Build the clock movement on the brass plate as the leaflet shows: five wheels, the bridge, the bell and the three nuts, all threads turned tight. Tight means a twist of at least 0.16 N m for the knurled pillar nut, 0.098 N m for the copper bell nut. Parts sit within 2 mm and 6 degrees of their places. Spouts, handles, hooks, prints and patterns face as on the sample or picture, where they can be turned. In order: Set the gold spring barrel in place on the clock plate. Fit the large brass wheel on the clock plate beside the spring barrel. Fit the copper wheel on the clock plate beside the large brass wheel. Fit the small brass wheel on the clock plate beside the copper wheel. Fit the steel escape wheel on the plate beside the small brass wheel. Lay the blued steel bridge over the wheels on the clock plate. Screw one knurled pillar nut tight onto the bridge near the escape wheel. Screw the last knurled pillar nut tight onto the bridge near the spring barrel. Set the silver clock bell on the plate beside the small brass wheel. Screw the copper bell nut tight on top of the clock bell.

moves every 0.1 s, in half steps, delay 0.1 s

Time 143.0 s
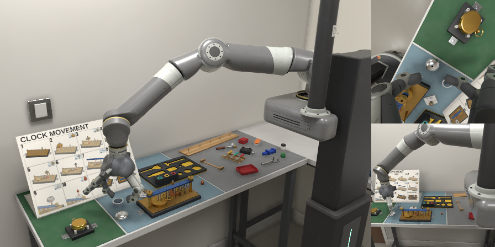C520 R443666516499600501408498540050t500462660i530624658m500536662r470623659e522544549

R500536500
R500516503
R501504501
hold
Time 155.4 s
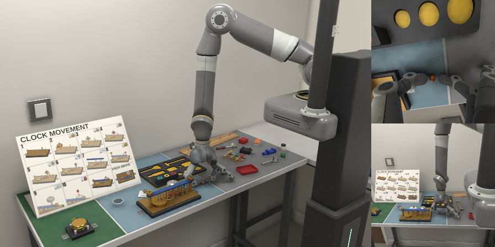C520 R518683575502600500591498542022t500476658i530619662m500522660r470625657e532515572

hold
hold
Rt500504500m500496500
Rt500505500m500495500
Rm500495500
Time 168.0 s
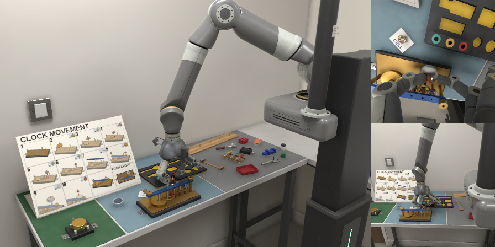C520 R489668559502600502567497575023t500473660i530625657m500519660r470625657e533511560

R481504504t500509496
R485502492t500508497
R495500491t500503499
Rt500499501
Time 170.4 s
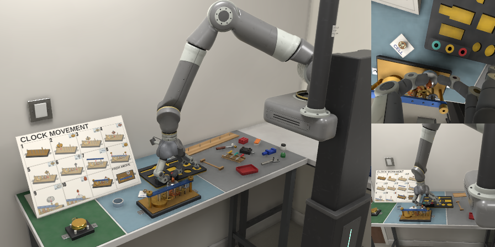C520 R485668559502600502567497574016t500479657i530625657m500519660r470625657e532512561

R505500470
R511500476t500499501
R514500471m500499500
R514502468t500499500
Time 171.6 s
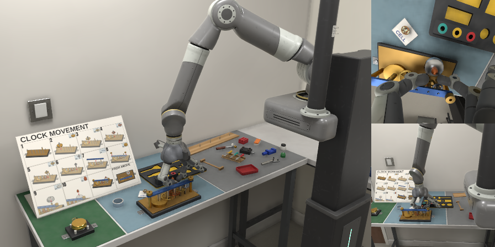C520 R491668552502600503567497574017t500479658i530625657m500519660r470625657e533511555

R493500510501476499500
R490500512501470499500
R490500512500468500500
R492500512500466500500
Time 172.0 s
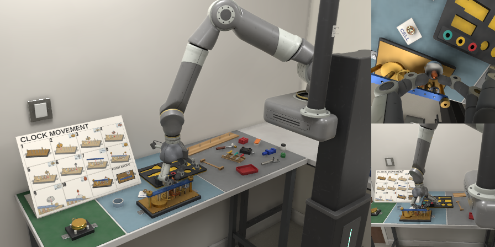C520 R489668554502600504552496585019t500478658i530625657m500520660r470625657e533511557

R493500510501466499500
R496502504501470499500
R499502501500476500500e498502513
R501500501500486500500
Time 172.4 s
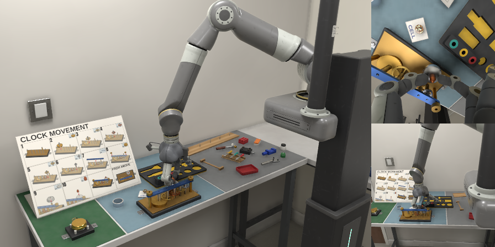C520 R488669556502600505530495595019t500478658i530625657m500520660r470625657e532512560

hold
hold
Rt500504500m500496500
Rt500505500m500495500
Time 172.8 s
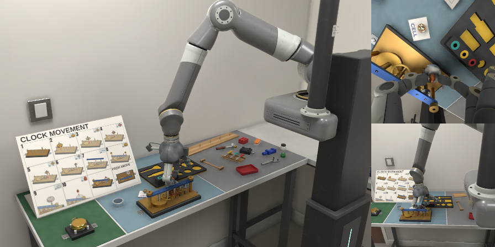C520 R488669556502600505526495596019t500478658i530625657m500520660r470625657e532512561

R500500500
Rt500499500m500495500
Rm500495500
Rt500505497i500498501m500490495r500497503
Rt500513493i500495504m500481488r500493506
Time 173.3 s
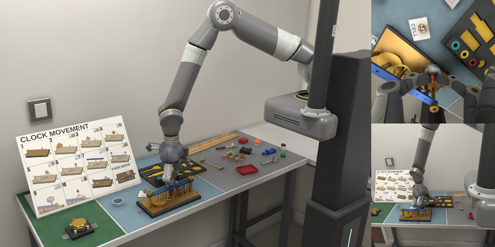C520 R488669556502600505527495596011t500480658i530625657m500515660r470625657e532512561

Rt500519489i500493506m500475481r500493506
Ri500492506m500476483r500492506
R500500500500512500500t500518490i500492506m500474483r500492506
R500500500500526500500i500492506r500492506
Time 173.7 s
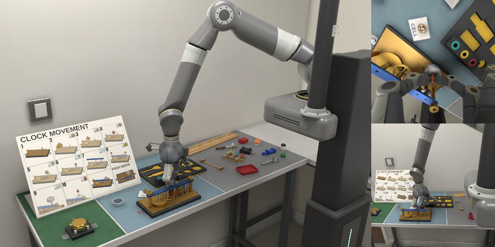C520 R488669556502600505527495596007t500482657i530618663m500513659r470618663e532512561

R500500500500534500500i500492505r500492505
R501500501501540501500i500492505r500492505
R501500501501542501500i500492505m500473482r500492505
R501500501500542500500i500492505r500492505
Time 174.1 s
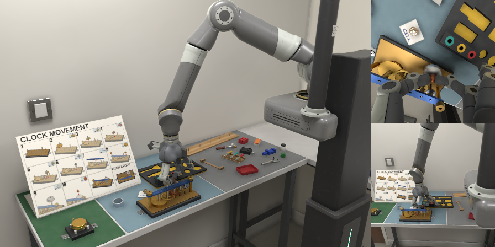C520 R488669556502600504549495587007t500483657i530608669m500513659r470608669e532512559

R501500501500542500500i500492505r500492505
R501500501500542500500e499502496
R501500501500542500500
R501502501500542500500
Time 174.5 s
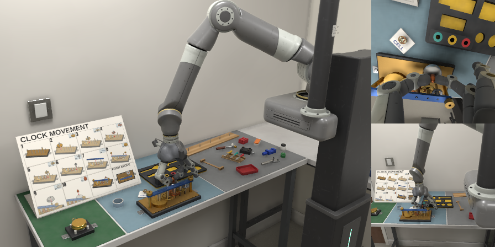C520 R488669556503600504574495567007t500483657i530599675m500513659r470599675e532512556

R501502501500538500500
R501500501500530500500t500513492m500479487r500500499
R500502500499518499500t500505498m500492497r500501500
Rt500499500m500501500r500501500
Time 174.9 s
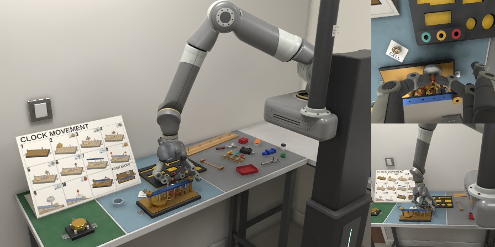C520 R488669556504600502590496544007t500483657i530598675m500513659r470598676e532512555

Rt500497500m500502500
Rt500496500m500503500
Rt500496500m500503500r500499500
Rt500496500m500503500
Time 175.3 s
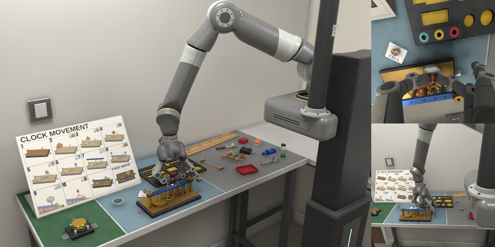C520 R488669556505600502591495541012t500480657i530598675m500516660r470599675e532513555

hold
Rt500497500
R500498500
Rt500500501i500509495m500501500r500509495
R501488501t500501501i500515491r500516491
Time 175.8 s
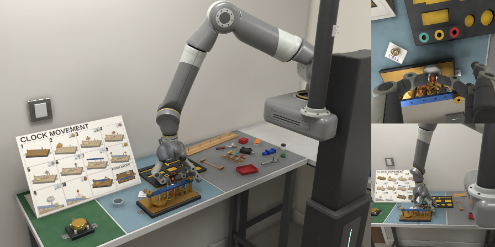C520 R488669556505600502591495542019t500476657i530598675m500519660r470598675e532513555

R503478500500496500500i500519487r500520487
R500482500500476500500i500517488r500517488
R500494500500452500500t500501500i500512491r500509492
R500500500500434500500i500508493r500506494
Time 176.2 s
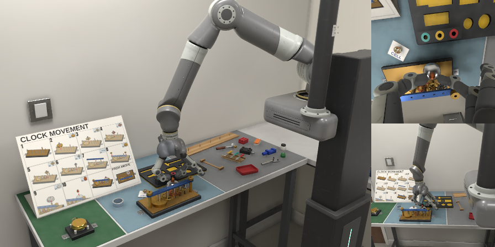C520 R488666556504600502587495549019t500477658i530616664m500519660r470617664e533510555

R500500500500424500500r500505496
R500500500501422501500i500503497r500503497e501500524
R500500500500424500500
R500500500497442500500i500505496r500505496
